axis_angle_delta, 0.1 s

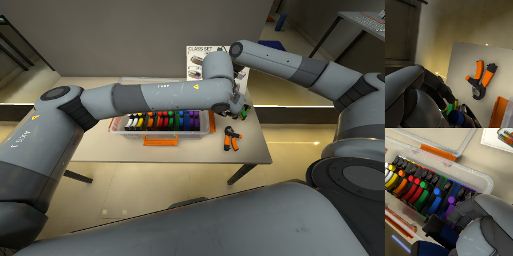R 519 -166 242, -65 57 -50, 67 12 -73, 51, tips 16 10 124, 26 79 125, 6 77 124, -14 43 56. L 443 -209 272, 59 -1 -81, 49 80 34, 36, tips 17 -21 123, 26 -72 125, 6 -73 124, -13 -40 66. Base. Camera 120 -15 660, 55 -11 -83, -20 -98 0

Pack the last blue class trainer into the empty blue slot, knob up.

right position: 0.0 0.0 0.0; rotation: -0.74 0.65 0.14 0.1; gripper: 3.7; thumb: 0.3 3.3 -0.7; index: -0.1 -1.7 -0.3; middle: 0.0 -1.7 -0.5; ring: 0.0 0.0 0.0
left position: 1.3 -0.1 -1.8; rotation: -0.77 -0.25 -0.59 0.1; gripper: 2.9; thumb: 0.0 -0.2 0.0; index: 0.0 0.5 0.0; middle: 0.0 0.4 0.0; ring: 0.0 0.0 0.0
base: 0.0 0.0 0.0
